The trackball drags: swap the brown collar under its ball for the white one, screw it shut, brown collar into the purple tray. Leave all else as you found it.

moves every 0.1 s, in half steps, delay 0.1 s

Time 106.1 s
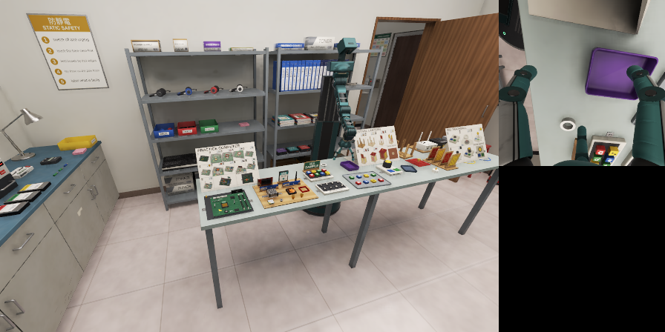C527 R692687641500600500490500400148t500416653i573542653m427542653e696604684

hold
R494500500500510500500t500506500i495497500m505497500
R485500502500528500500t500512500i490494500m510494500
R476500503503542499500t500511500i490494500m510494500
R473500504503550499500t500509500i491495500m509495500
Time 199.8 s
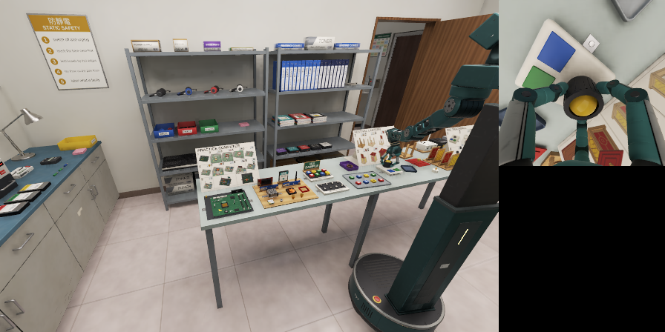C527 R771692615496599514469486594050t500467651i529517651m471517652e758611561

R497502501502618501500
R496502502500618500500t500525490i467482483m534482482
R496502502502618501500i467482483m534482482
R498502503502616501500i467482483m534482482
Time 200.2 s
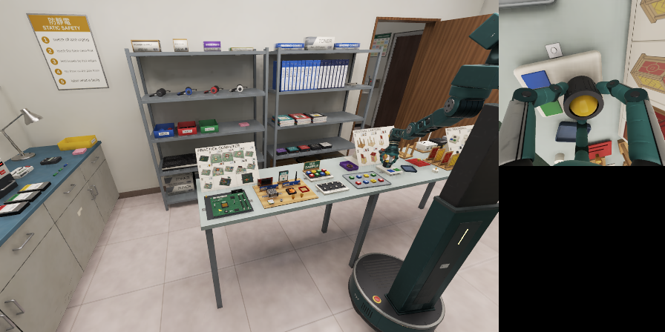C527 R771692615508599511550486585050t500467651i529517651m471517652e762607564

R498502503502616501500i467483483m534482482
R498502503503618499500i467483483m534482482
R498502503503618499500i467483483m533482482
R500502504503618499500i467483483m534482482
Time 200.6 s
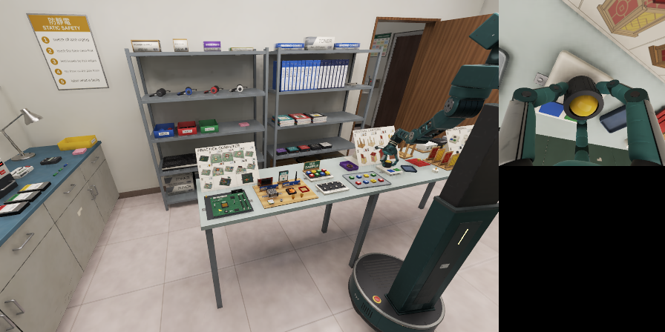C527 R770692615514599502597486519050t500468651i529517651m471517652e764615557

R500502504501618498500i467483483m534482482
R501502503501620498500i467483483m534482482
R501502503501618498500i467483483m533483482
R502502504501618498500i467483483m533483482
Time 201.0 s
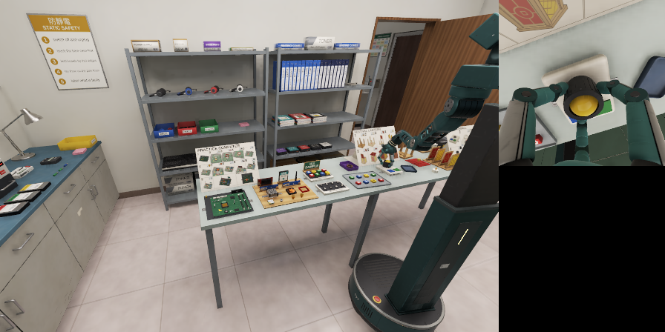C527 R770692615510599490578486439050t500467651i529517651m471517652e762623548

R503502502501614498500i467483483m533483482
R502502501502600497500i467483483m534483482
R502502501502578497500i467483483m533483482
R501500503501546498500i467483483m533483482
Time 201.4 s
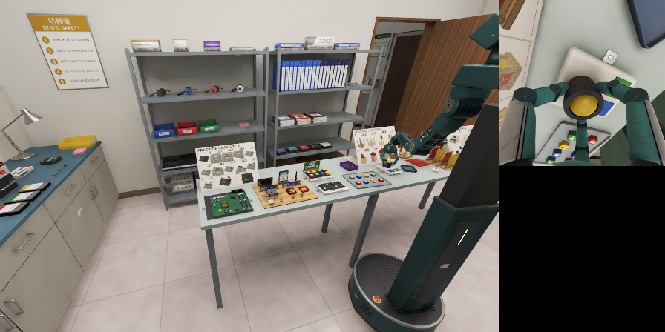C527 R771692616501599486514486402050t500467651i529517651m471517652e759628542

Ri467483483m533483482
Ri467483483m533483482
Ri467483483m534483482
Rt500519493i474487488m526487488
Rt500507498i490495497m509495497
Rt500499500i500500501m499500500
Rt500499500i501500500
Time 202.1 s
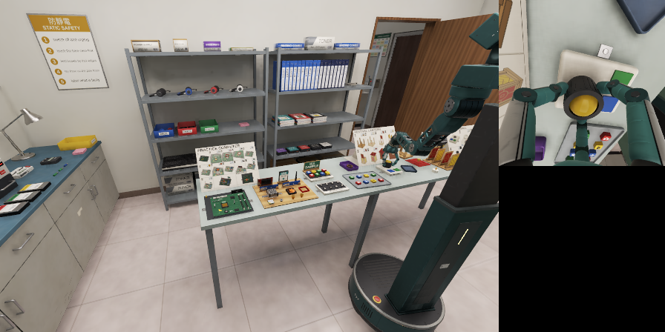C527 R771692616499599487500487401051t500467652i530517652m470517652e758629542

Rt500498500i501501500m499501500
Rt500498500m499501500
Rt500495500i503502500m496503500
Rt500495500i504503500m495503500
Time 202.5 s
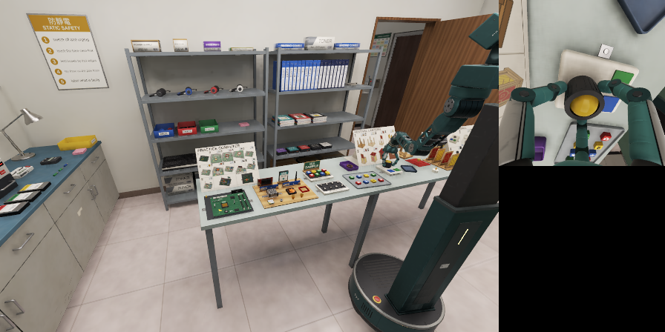C527 R771692616499599486501486401057t500464652i532519652m468518652e758628542

Ri504503500
Rt500498500i502501500
R501500498498492499500t500498501
R499498497498454499500
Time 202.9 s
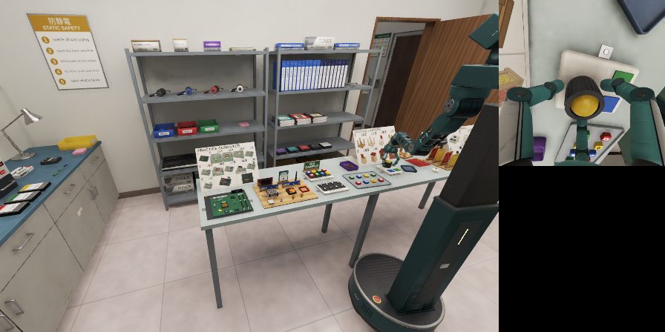C527 R771692616500599486501486401066t500459652i536521652m464521652e758628542

R499496497500412500500
R498496499500390500500
R500498500500386500500
R500500500500386500500
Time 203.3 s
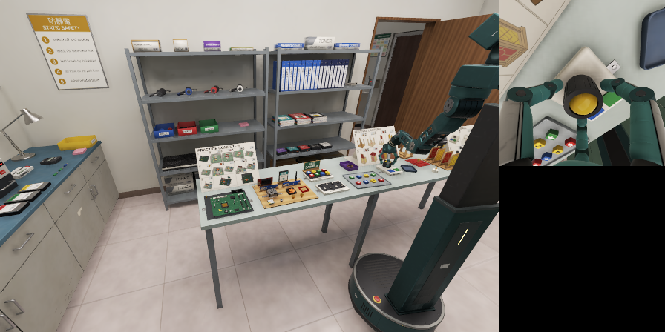C527 R770692615507599487550485415067t500458653i536521652m464521652e760627544

R500500500500386500500
R500500500500386500500
R501500498499386502500
R501498498499386502500
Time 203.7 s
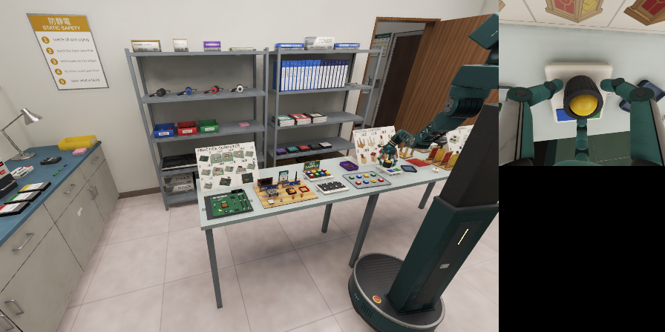C527 R771692615515599498598485490067t500458653i536521652m464521652e763621551

R501498498500386500500
R500500500500386500500
R500500500500386500500
R498498499500386500500
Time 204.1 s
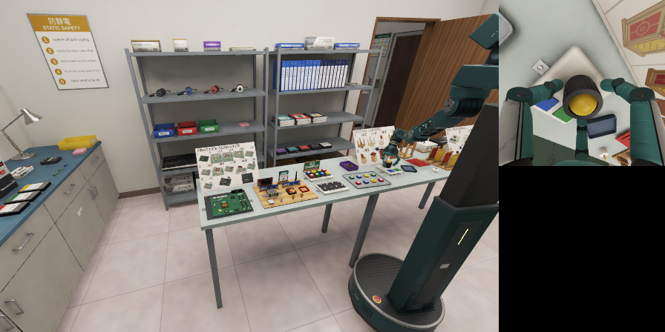C527 R771692615511599509574486566067t500458653i536521652m464521652e763612559

R499500497500386500500
R501498498498386499500
R500498500498386499500
R502500501500386500500
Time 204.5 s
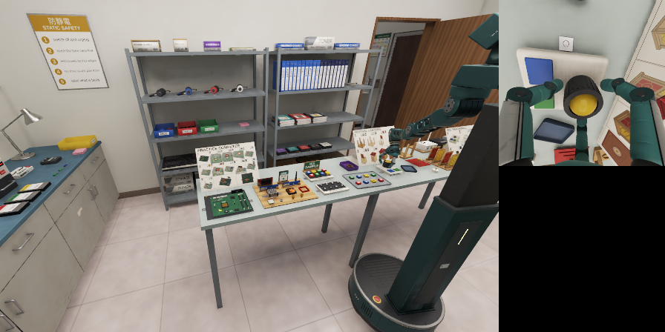C527 R771692615502599514512486598067t500458653i536521652m464521652e761607564

R502500501500394500500t500503500i498499501m502499501
R501500498498432499500t500505500i496498501m504498501
Rt500505500i496498500
Rt500505500i495497500m505497500
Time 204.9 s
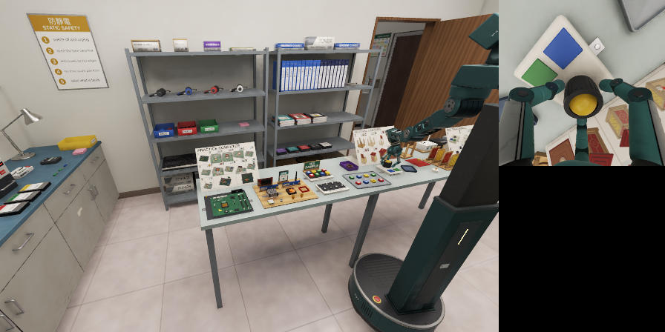C527 R771691615492599511444486582061t500461653i534520653m466520653e757612561

Rt500505500i495497500m505497500
Rt500505500m505497500
Rt500502499i498499499m502499499
Rt500512496i485492494m514492494
Rt500522491i473484487m527484487
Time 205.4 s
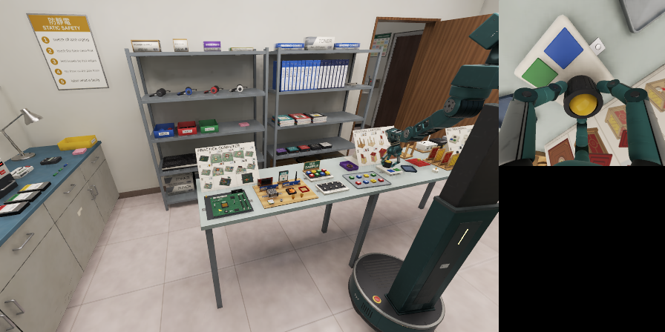C527 R771691615492599511444486582054t500465653i531518653m469518653e757612561

Rt500529487i465480480m535480480
R500498500500504500500i466480481
R498498499502528501500
R497500501502558501500m533481481
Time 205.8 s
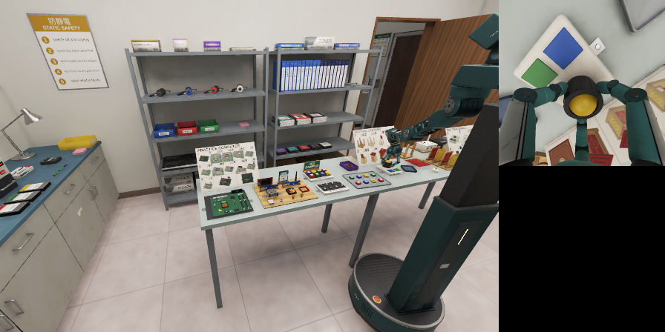C527 R771692615493599511447487584050t500467652i529517652m471517652e757612561

R497500501502588501500t500527488
R497500501500608500500
R496500502500618500500
R496500502500620500500
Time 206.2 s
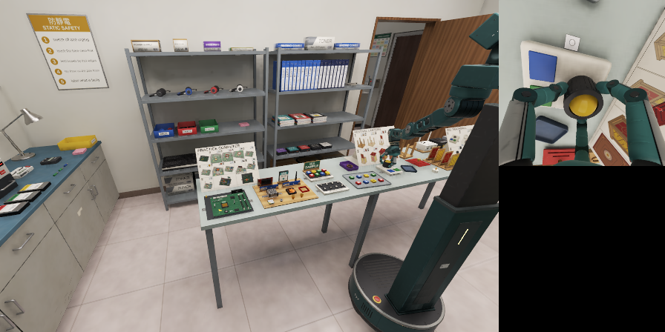C527 R771692615502599514510486599050t500467652i529517652m471517652e760607564

R498500503502620501500
R498500503502620501500
R500500504502620501500
R500500504500618500500
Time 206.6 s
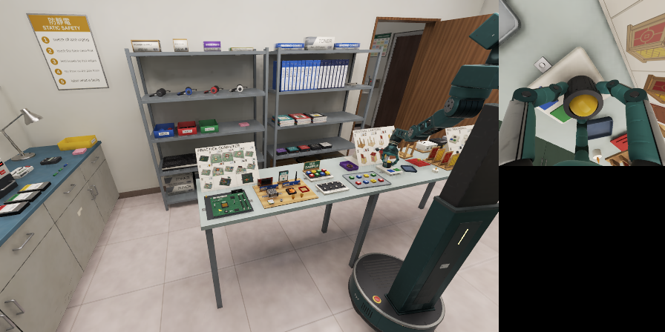C527 R771692615512599507582486556050t500467652i529517652m471517652e763610561

R501500503501618498500
R501500503501620498500
R501500503501620498500
R502500501500620500500
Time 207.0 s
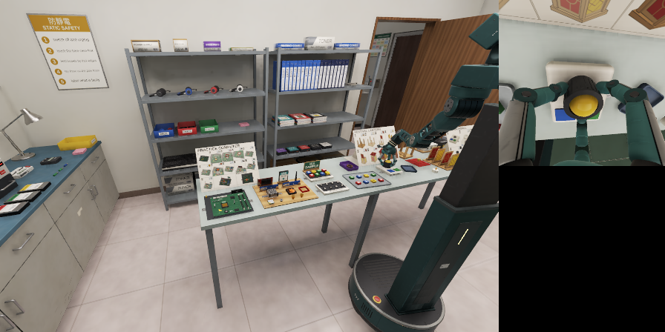C527 R770692615514599495595486474050t500467652i529517652m471517652e763620552

R502500501500618500500
R502500501501616498500
R502500501501600498500
R502500501500582500500
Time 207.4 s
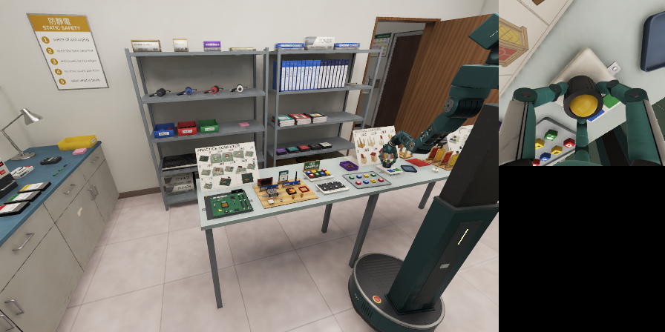C527 R771692616507599487552486416050t500467652i529517652m471517652e760627544

R502500501500564500500
R500498500500550500500
R500498500500530500500
R500500500500514500500
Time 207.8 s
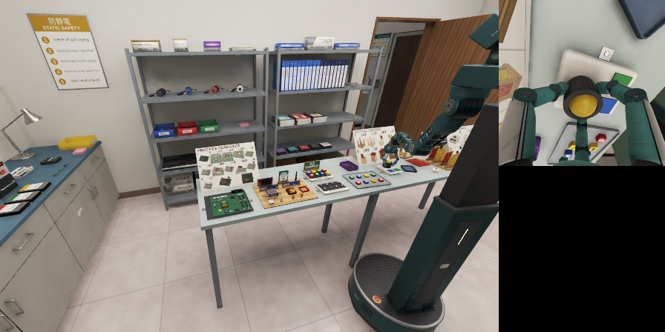C527 R771692616501599486507486401050t500467652i528516652m471517652e758628542

R497500501
Ri469482482
Rt500521492i475486488m527484487
Rt500507498i491495497m510494497
Rt500499500i500500501m500500501
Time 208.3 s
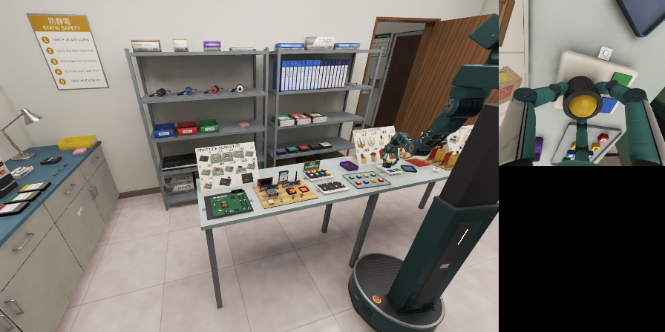C527 R771692616500599487504487401050t500467652i528516652m470517652e758629541

Rt500499500i501500500m499500500
Rt500498500i501501500m499501500
Rt500498500i501501499m499501499
Rt500494500i505503499m496502499
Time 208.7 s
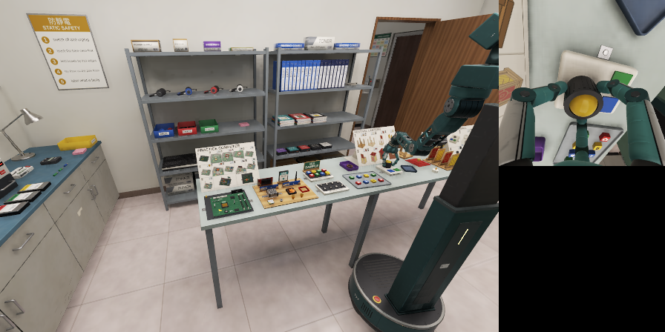C527 R771692616500599487501487401055t500465652i531518652m468519653e758629542

Rt500492501i508505500m494504500
hold
hold
R500494500i501501500
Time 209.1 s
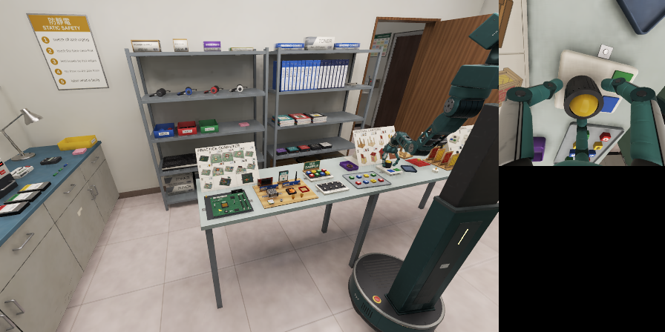C527 R771692616500599486501486401071t500457653i538522652m462522653e758628542

R501472498
R501446498
R501424498
R499414495502498501500t500497500i502501501m498501500
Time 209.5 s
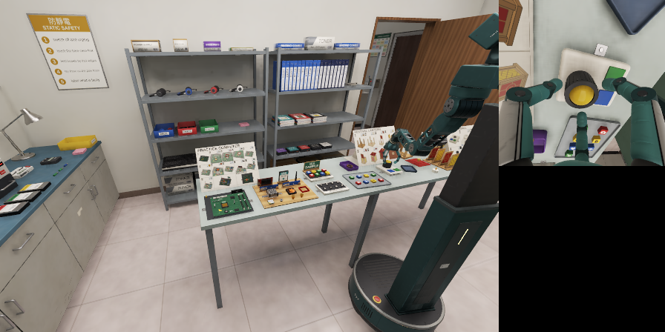C527 R771684616500599487501487401072t500456653i539522652m462522653e758629541

R496412475509490500500t500492500i507504501m493504500
R492422454515484502500t500487500i511506500m489507500
R491440451515482502500t500484500i514508500m486508500
R493460459513486501500
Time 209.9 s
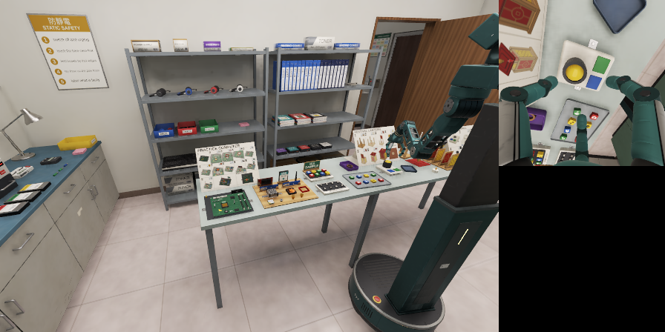C527 R770667610500600495509495401091t500446653i546527653m454527653e757632536

R497480477507492499500
R498492492502496501500
hold
hold
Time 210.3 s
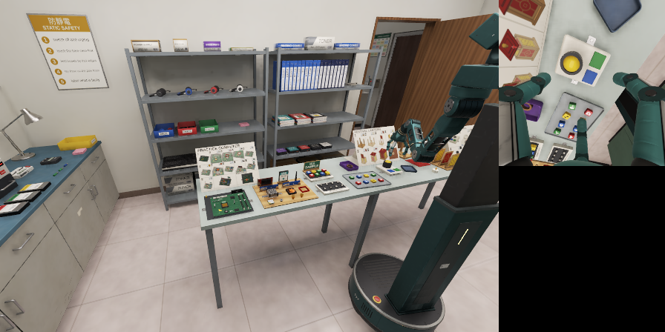C527 R769663605500600500514500401109t500437653i554531653m446531653e757634531

R500500500500500500500
R501500498
hold
hold
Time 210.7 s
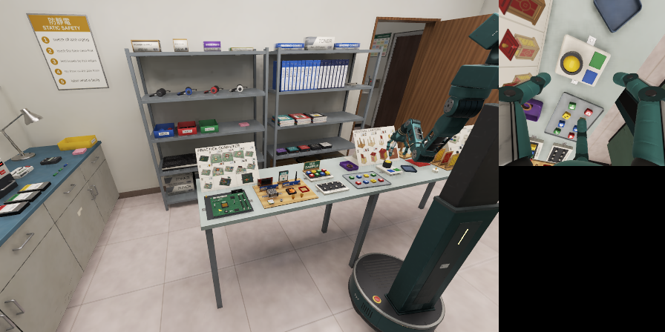C527 R769663605500600500514500401109t500437653i555531653m446531653e757634531

hold
hold
hold
hold
hold
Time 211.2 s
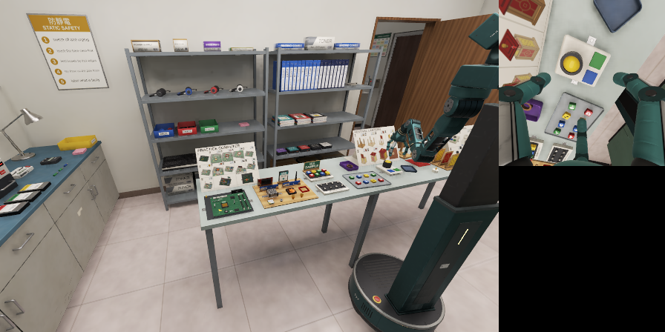C527 R769663606500600500514500401109t500437653i555531653m446531653e757634531

hold
hold
hold
hold
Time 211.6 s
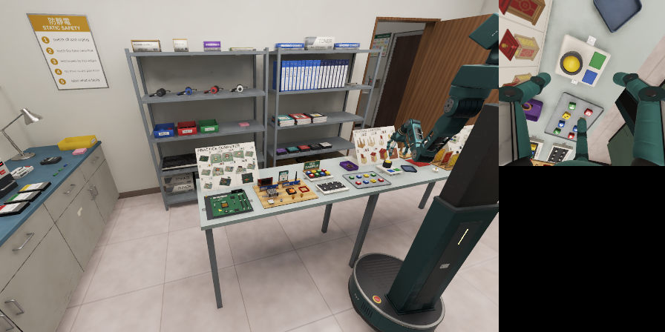C527 R769663605500600500514500401109t500437653i555531653m446531653e757634531

hold
hold
hold
hold
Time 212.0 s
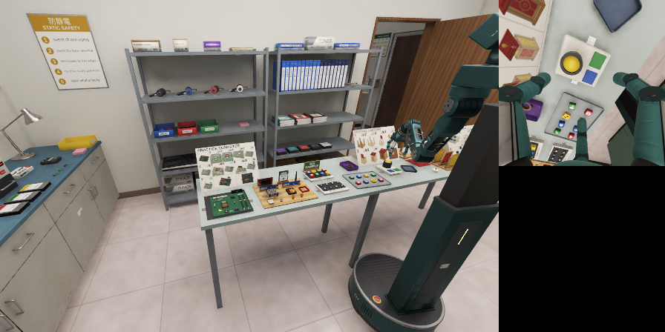C527 R769663606500600500514500401109t500437653i555531653m446531653e757634531

done
